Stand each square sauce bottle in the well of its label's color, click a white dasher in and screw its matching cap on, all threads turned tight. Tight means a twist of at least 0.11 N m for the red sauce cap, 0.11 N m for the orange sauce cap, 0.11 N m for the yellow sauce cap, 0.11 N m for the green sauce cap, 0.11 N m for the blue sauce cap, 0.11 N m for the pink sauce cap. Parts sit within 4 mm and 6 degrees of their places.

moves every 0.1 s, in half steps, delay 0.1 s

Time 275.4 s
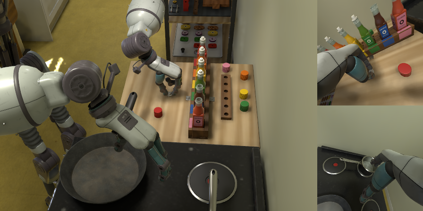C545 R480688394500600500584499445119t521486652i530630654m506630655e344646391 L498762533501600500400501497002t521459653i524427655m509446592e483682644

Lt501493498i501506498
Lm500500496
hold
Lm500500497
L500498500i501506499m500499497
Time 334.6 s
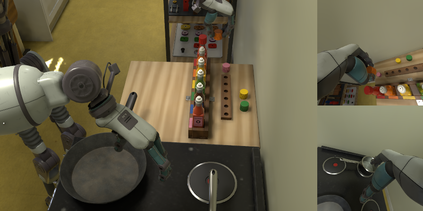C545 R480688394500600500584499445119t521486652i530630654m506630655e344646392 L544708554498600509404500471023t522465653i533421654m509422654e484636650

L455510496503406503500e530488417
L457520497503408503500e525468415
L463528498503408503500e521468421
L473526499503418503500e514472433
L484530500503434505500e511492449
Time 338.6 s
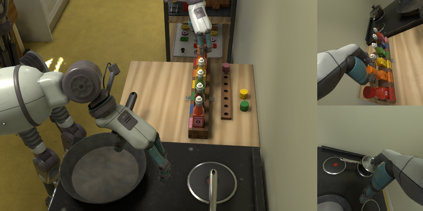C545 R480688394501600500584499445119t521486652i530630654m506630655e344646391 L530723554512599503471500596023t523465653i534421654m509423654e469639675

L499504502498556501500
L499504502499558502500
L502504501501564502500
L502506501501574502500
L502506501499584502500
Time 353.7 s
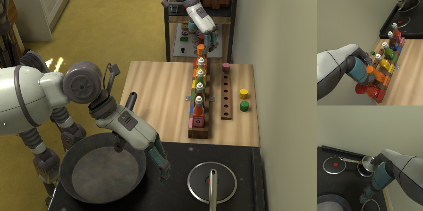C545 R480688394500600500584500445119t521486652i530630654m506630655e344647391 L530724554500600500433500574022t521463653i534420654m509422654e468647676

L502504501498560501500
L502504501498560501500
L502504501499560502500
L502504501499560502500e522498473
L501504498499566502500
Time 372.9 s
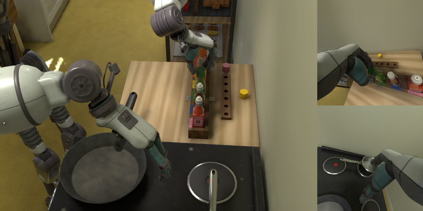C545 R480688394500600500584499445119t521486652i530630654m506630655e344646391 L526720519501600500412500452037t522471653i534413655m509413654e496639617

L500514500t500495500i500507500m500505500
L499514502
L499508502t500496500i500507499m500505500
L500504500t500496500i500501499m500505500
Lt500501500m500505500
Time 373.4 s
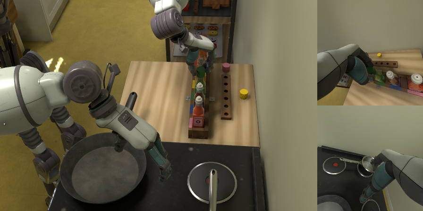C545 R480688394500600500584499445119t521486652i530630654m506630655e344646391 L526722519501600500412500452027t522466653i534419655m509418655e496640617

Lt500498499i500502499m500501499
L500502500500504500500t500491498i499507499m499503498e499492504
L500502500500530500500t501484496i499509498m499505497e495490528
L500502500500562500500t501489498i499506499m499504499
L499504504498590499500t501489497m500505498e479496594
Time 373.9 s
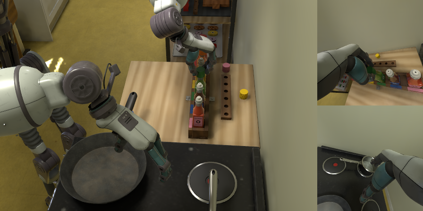C545 R480688394500600500584499445119t521486652i530630654m506630655e344646391 L526723518501600500406501466023t522465653i534421654m509421654e495639619

L498504506498606501500t501488497i499507498
L498504506498606501500t501486497i499508498m500506498e468504605
L501504504498598501500t501486496m500507498
L502504501496588501500e474502568
L502506501496574501500
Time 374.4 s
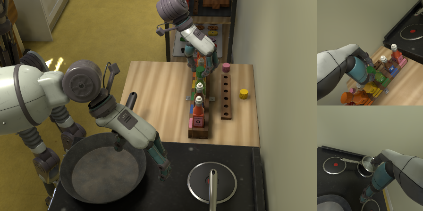C545 R480688394501600500584499445119t521486652i530630654m506630655e344646392 L526723519500600501414500551023t522464653i534421654m509421654e489639641

L501504502498564501500e486486527
L501506502498562501500
L501506502498560501500
L501506502499556502500
L502504501499554502500
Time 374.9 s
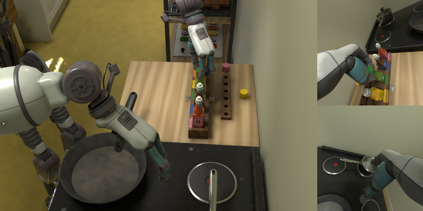C545 R480688394500600500584499445119t521486652i530630654m506630655e344646392 L526723519501600500457501590023t522464653i534421655m509421654e486637648

L502504501499554502500e505534497
L502504501499556502500e505560495
L502504501499562502500e510566484
L502504501499566502500
L502506501499570502500
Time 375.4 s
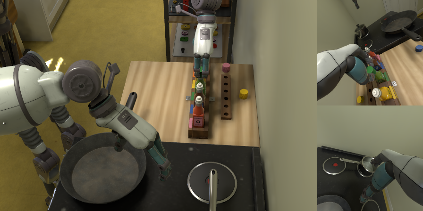C545 R480687394501600500584499445119t521486652i530630654m506630655e344646391 L527723519500600499508500600023t522464653i534421655m509421654e487647647

L502504499499580502500
L501506498501592502500e526520416
L501506498502602501500
L501506498502610501500e527508381
L499506498502616501500
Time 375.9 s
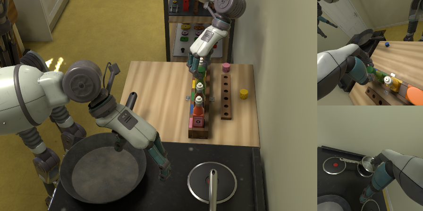C545 R480688394500600499584499445119t521486652i530630654m506630655e344646391 L527723519500600499577501564023t522464652i534421655m509421654e493654629

L499506498504618501500e518488370
L499506498504616499500t500486497i498509498
L501504498504616499500e505482396
L499506498504606499500
L499504498502592499500e499466440
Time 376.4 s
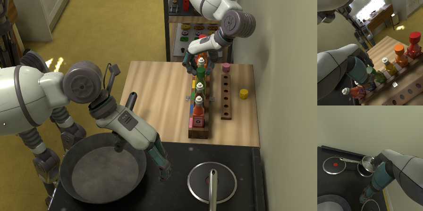C545 R480688394500600500584499445119t521486652i530630654m506630655e344646391 L527723519499600499594500465023t521465653i534422655m509421654e497652601

L498506499502562499500e500462461
L500504500504528499500
hold
hold
L500504500500500500500
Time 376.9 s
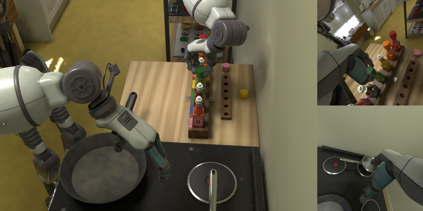C545 R480688394500600500584499445119t521486652i530630654m506630655e344647392 L527723519500600501575501434023t521465653i534422655m509421654e497646592

hold
Li499507497m500505498
Lt500493498i499504499m500502499
L500502500t500501500i500500501m500501500
Li500499500m500499500
hold
Lt500501500i500499500m500499500
L500500500i500498500m500498500
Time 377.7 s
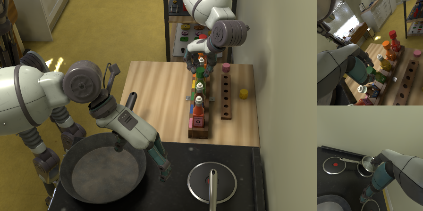C545 R480688394500600500584499445119t521486652i530630654m506630655e344646391 L527724519500600500575500434026t521467653i534421655m509420654e497646592

L500500500500482500500t500505500i500494500m500494500
L500498500500452500500t500506500i499492499m500494500e501506519
L501496502500422500500t500504500i500494500
L503490503500402500500t500501500i500498500e500508562
L503490505499390502500t500498500e498504584
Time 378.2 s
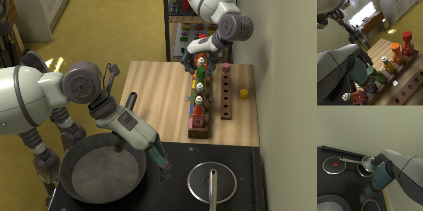C545 R480688394501600500584499445119t521486652i530630654m506630655e344646391 L527723518500600501595500469039t521472653i534413655m509414654e498647596

L501490502498386501500e493500604
L499496504498386501500t500499500e488502617
L499496504498386501500
L499498502498388501500e473492623
L499500502498392499500
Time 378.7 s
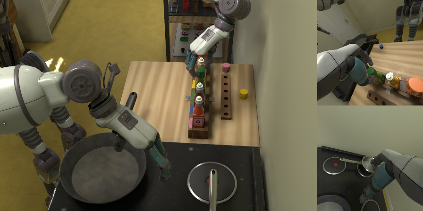C545 R480688394501600500584499445119t521486652i530630654m506630655e344646391 L527721519499600502576499565037t521471653i534413655m509414654e495647622

L498498501496402499500e470478598
L496500501496418499500
L498498499496430499500
L498500499498434499500e480470542
L498500499498438499500
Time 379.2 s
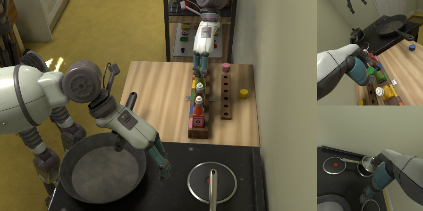C545 R480688394500600500584499445119t521486652i530630654m506630655e344646391 L527721519499600501507499600037t521471653i534413655m509414654e488642643

L498500499499442498500
L498502501499444498500
L496500499498446499500
L498498499500446500500
L498500499501444498500
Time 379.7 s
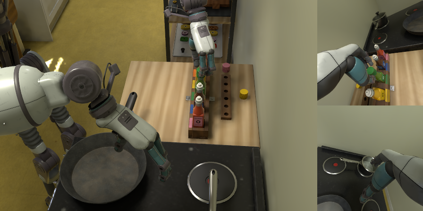C545 R480688394500600500584499445119t521486652i530630654m506630655e344646392 L526721519499600499456500590037t521471653i534413655m509414654e485635648

L499500498501442498500
L499500498501440498500
L501500498502430499500
L499502498502420499500e522496448
L499500496502410499500
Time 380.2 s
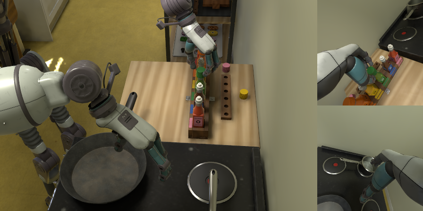C545 R480688394500600500584499445119t521486652i530630654m506630655e344646392 L526721519499600499414500550037t521471653i534413655m509414654e487635645

L499502498502398499500e531490401
L501500496504390499500
L499498496504388499500e528496377
L496504499506394502500
L499502498506408502500e516510403
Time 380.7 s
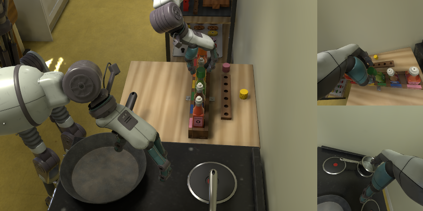C545 R480688394500600500584500445119t521486652i530630654m506630655e344646392 L526721519500600498409499459037t521471653i534413655m509414654e494634622

L501498498504434499500
L498498499504468499500
hold
hold
hold
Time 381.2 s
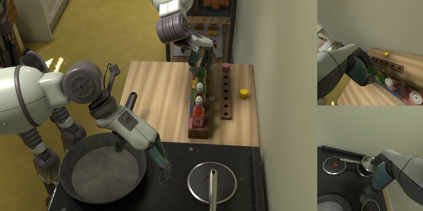C545 R480688394500600500584499445119t521486652i530630654m506630655e344647391 L526721519501600500431500427037t521471653i534413655m509414654e497636608

hold
L500508500t500499500i500501500m500501500
L500514500t500495500i500505500m500504500
L500514500
L500510500t500496500i500505500m500504500
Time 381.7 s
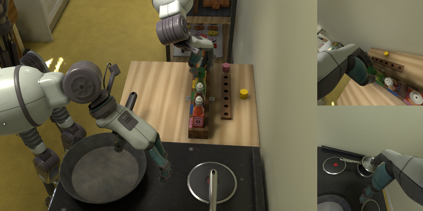C545 R480688394500600500584499445119t521486652i530630654m506630655e344647391 L526723518501600500431501428032t522468653i534416655m509416654e497637607

Lt500496500i500505500m500504500
Li500505500m500504500
Lt500501500i500500499m500504500
L500500500500504500500t500496499i499503499m500501499
L500502500499530502500t501485496i499507498m500505498
L499502502499560502500t502476493i498512497m500508496e494484554
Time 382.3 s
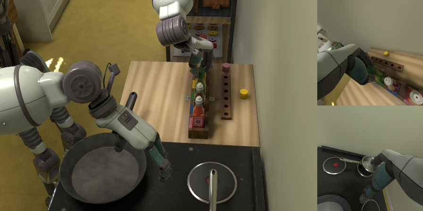C545 R480688394500600500584499445119t521486652i530630654m506630655e344646391 L526723519501600500430501428026t522466653i534420654m509421654e497638607

L499502504498588499500t501481494i499510497m500507497
L499502504498608499500t502480494i498511497m499509497e479490608
L499504504498616501500t502478493i498513496
L499504502496616501500t502477493m499510496e469502618
L499504502496604501500
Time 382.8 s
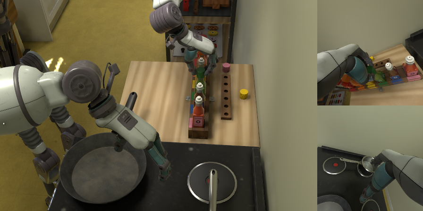C545 R480687394501600500584499445119t521486652i530630654m506630655e343646392 L526724519500600501400500499022t522463653i533420654m508421654e493635628

L499504502496592501500e473504578
L499504502496582501500
L499504502498568501500e485488533
L499504502498558501500
L500504500498554501500e494486507
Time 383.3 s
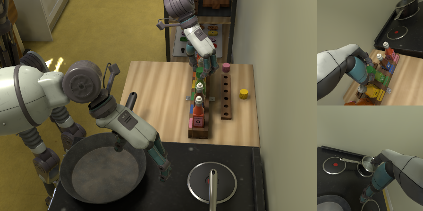C545 R480688394500600500584499445119t521486652i530630654m506630655e344647391 L526724519500600500430500572022t522463653i533421654m508421653e487634646

L502504501498552501500
L504504501499552502500
L502504501499552502500e503536503
L502504499498552501500e505562505
L502504501498552501500e506568502
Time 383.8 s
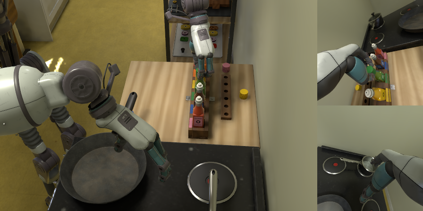C545 R480688394500600500584500445119t521486652i530630654m506630655e344646392 L526724519500600500472500596022t522463653i533421654m508421653e486635647

L502504501499554502500
L500504500499562502500
L501504498500570500500
L501504498500576500500
L501504498502588501500e527522420
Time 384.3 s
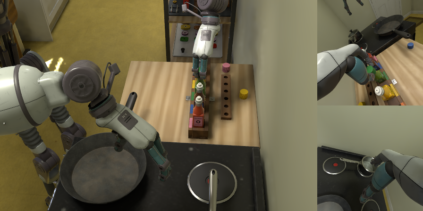C545 R480688394500600500584499445119t521486652i530630654m506630655e344647391 L527724519500600499525501597022t522463653i533421654m508421653e489648642

L501504498501600502500
L501504498501608502500e529512384
L501504498502614501500
L499504498502616499500e517494372
L499504498504614499500e512484377
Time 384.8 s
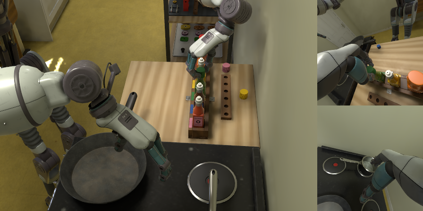C545 R480688394500600499584499445119t521486652i530630654m506630655e344647391 L527724519500600498592501540022t522463653i533421654m508421653e496652618

L499504498504602499500
L498504499504584501500t499476492m500508497e503490426
L499504502504552501500
Lt494476492i499514496m501505498
L499504504502506499500
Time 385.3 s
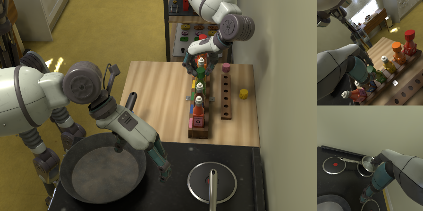C545 R480688394500600500584500445119t521486652i530630654m506630655e344646391 L527724518499600499593501463021t528463653i533420654m508424653e498649597

Lt491477492
Lt494482495i498512497m501504499
L501502504t497493498i499504499m500502499
L501500504t500501500i499500500m500499500
Li500499500
hold
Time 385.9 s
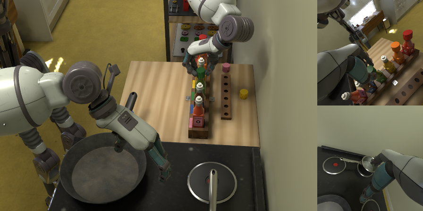C545 R480688394500600500584499445119t521486652i530630654m506630655e344647391 L527724518500600500592500461023t530465653i534419655m508424653e498649596

Lt499500500i500499500m500499500
L500496500t499502500i500497500m500497500
L500474500500492500500t497507500i500493500m500490501
L502444501500480500500t494511500i500492500m501485501
L507424504498452501500t494508500m501490501e499470541
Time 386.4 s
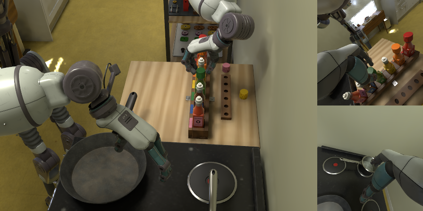C545 R480688394500600500584499445119t521486652i530630654m506630655e344647391 L527721519500600500593500464034t528470653i534413655m508416654e498648597

L513420506496426501500t495503500e498470564
L525422509494410500500e495474581
L537426510494406500500e489478588
L551436511492406500500e487480588
L562450515492406498500e486484585
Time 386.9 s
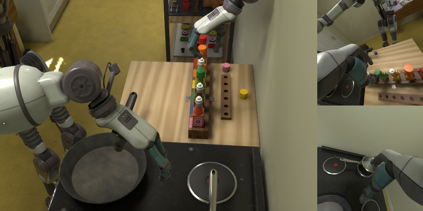C545 R480687394501600500584499445119t521486652i530630654m506630655e344646391 L533700520502600497594499534045t522475653i534409655m509409654e496641613

L572468517493406496500e485488581
L578482517495408495500e482490576
L580500517495408495500e480492569
L578520517496408493500e481496563
L575542514496412491500e482496551
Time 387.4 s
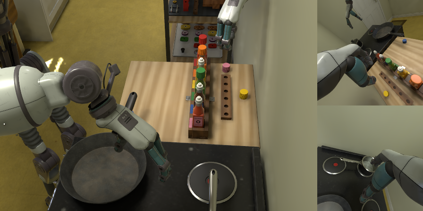C545 R480688394500600500584500445119t521486652i530630654m506630655e344647391 L552695525508600498537499593045t522475653i534409655m509409654e492637632

L565568513498422493500e489502534
L553592510497452495500e497520512
L545614508497480495500e506540491
L536628505e509552482
L525634507e510558478
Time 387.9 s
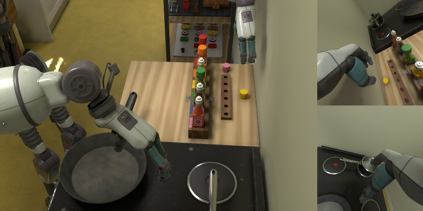C545 R480688394501600500584499445119t521486652i530630654m506630655e343646391 L567716527511599501492500600045t522475653i534409655m509409654e490640637

L515632506e508560477
L509628505e506560477
L503614503e504554478
L500594500e503546482
L501552498
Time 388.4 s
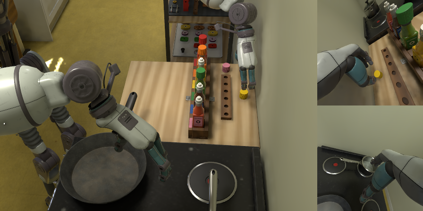C545 R480688394500600500584499445119t521486652i530630654m506630655e344647391 L571749529512599501492500600045t522475653i534409655m509409654e493656631

L500522500
hold
L498500501
hold
hold
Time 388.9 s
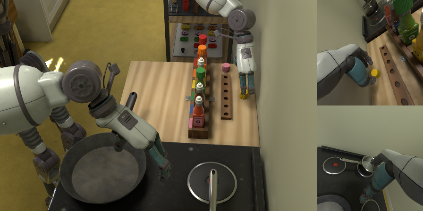C545 R480688394500600500584499445119t521486652i530630654m506630655e344646391 L571753528512599501492500600045t522475653i534409655m509409654e493659630

hold
L501500502
L499500502
hold
hold
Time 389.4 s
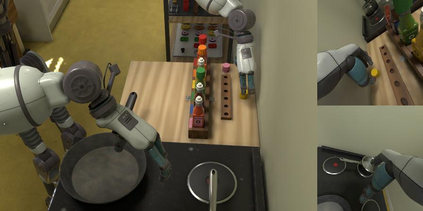C545 R480688394500600500584499445119t521486652i530630654m506630655e344647391 L571753529512599501492500600045t522475653i534409655m509409654e493659630

hold
L500512500t500496500i500504499m500503500
L500524500t500495500i500506499m500504500
L500534500t500495500i500505500m500504500
L502536499t500496500i500504500m500504500
L501532498t499497500i500504500m500504500
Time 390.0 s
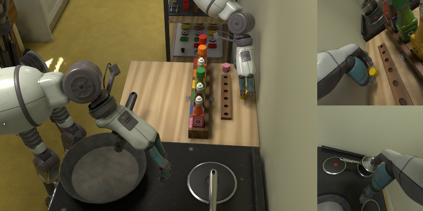C545 R480688394500600500584499445119t521486652i530630654m506630655e344647391 L571757529512599501492500600037t522470653i534414654m509413654e493662629

L500524500t499497500i500505500m500504500
L500510500t500497500m500504500
Lt500496500i500504500m500504500
Lt500496500i500505500m500504500
Lt500501500i499500500m500504500
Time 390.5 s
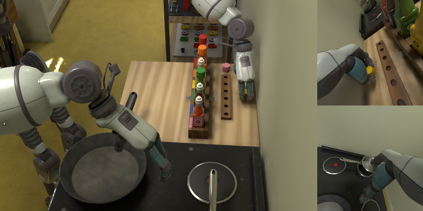C545 R480688394500600500584499445119t521486652i530630654m506630655e344647391 L571762528512599501492500600027t521466653i534420655m509419654e493665627

Lt500497499i499501499m500501499
Lt501490498i499503499m500503499
Lt502484496i499506498m500504498
L500494500t501489498i499505499
L500466500t501490497i499506498m500505498e500474506
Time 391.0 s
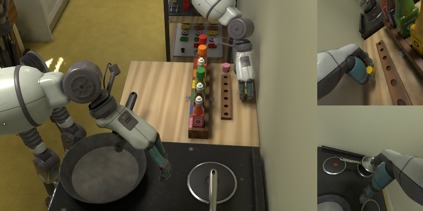C545 R480688394500600500584499445119t521486652i530630654m506630655e344647391 L571762528512599501492500600024t522464653i534421654m509420654e493665628

L500432500e500456515
L496398499t501488497i499507498m500506498e498444524
L489384503t501487497e496442530
L484374504e493438535
L479374503t501485497i499508499m500507498e490438537
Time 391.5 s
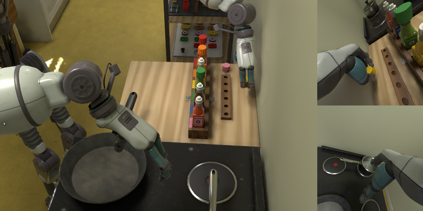C545 R480688394500600500584500445119t521486652i530630654m506630655e344646392 L570743529513599501492500600023t522464653i534421654m509420654e492654633

L469382506501494502500t501485496i499508498e485440541
L461394508501486502500e482442545
L465424505499470502500e481446540
L474462504499456502500
L481482501499448502500
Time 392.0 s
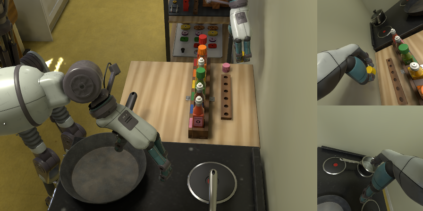C545 R480688394500600500584499445119t521486652i530630654m506630655e344646391 L562715530512599502480500598023t521464653i534422654m509420654e488638644

L483480502500446500500e490472516
L479484501502444501500e492494514
L477486502500444500500e497516512
L474488504500442500500e501522504
L472490505500434500500
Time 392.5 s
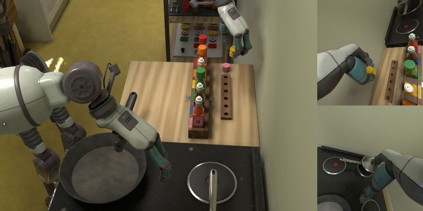C545 R480688394500600500584499445119t521486652i530630654m506630655e344646392 L556710531509599508436500577023t521464653i534422654m509420654e485634648

L470490504500428500500
L464496505502420501500
L459500506504412501500e521484444
L457500505504408501500e525480430
L457500505504408501500e525484422
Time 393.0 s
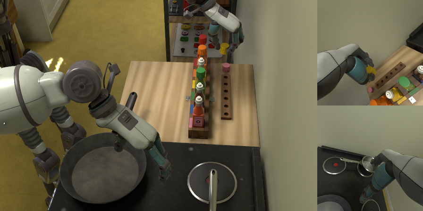C545 R480688394500600500584500445119t521486652i530630654m506630655e344646392 L547708533502599510402500519023t521464653i534422654m509420654e488634642

L457504507504408501500e524492419
L457504507504408501500e522498419
L456510509504406501500e519500420
L456516509503406503500e513478419
L463522507503408503500e509462420
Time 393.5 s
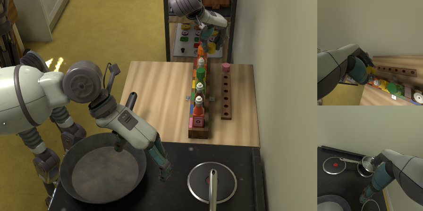C545 R480688394500600500584500445119t521486652i530630654m506630655e344647391 L536709535494600507421500439023t521464653i534422654m509420654e494633624

L470526504503410503500e505466427
L478530505503424505500e504480439
L489524503503440503500m499508497e503494457
L496516501501464502500e502504476
hold
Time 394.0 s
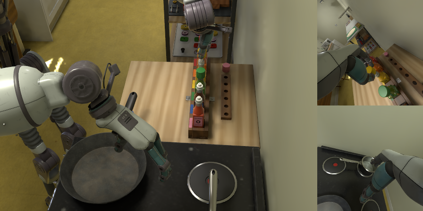C545 R480688394501600500584499445119t521486652i530630654m506630655e344646391 L529715536490599502481500402023t521464653i534422654m509420654e495626609

L498498499499498502500
hold
L498502499
hold
hold
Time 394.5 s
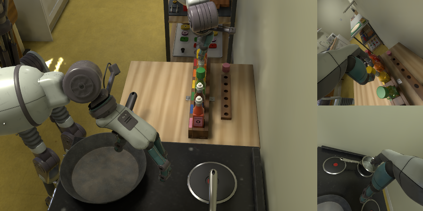C545 R480688394500600500584499445119t521486652i530630654m506630655e344646392 L529716536489599501487500401023t521464653i534422654m508420654e495627608

L501500498
hold
hold
hold
L500508500502500499500
L502516501
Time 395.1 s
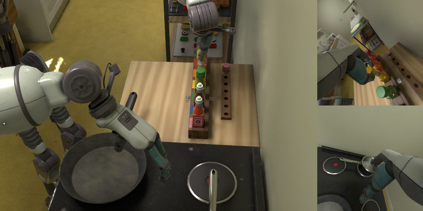C545 R480688394500600500584499445119t521486652i530630654m506630655e344646392 L529716536489599501487500401023t521464653i534422654m508420654e495627608

L502518501
L502516501501500498500
L500516500
L498518499
L498516499
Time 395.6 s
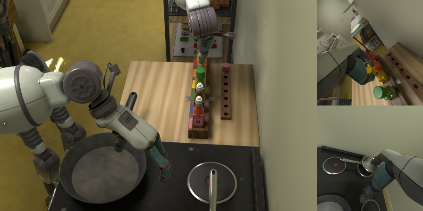C545 R480688394500600500584499445119t521486652i530630654m506630655e344646392 L529721536490599503487501401023t521464653i534422654m508420654e496629606

L500514500500504500500
L500508500500530500500
L498506499500562500500e496480524
L496506499498590499500
L496504499498608501500e489474565
